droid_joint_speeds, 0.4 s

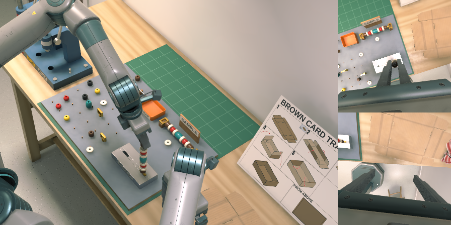R joints 111 73 -88 116 -74 108 -135, 463 -440 272, 0 0 -100, 0 -100 0, 128. L joints 116 2 -106 101 -82 72 91, 552 -109 207, 26 -2 -97, -10 -100 0, 19. Torso joints 673. Base. Camera -8 -986 1480, 40 54 -74, 84 -54 5

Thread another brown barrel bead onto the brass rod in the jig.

[0.00, 0.00, 0.00, 0.00, 0.00, 0.00, 0.00, 0.00, -0.02, 0.00, -0.02, 0.02, -0.03, -0.02, 0.03, 1.00, 0.000, 0.000, 0.000, 0.000]
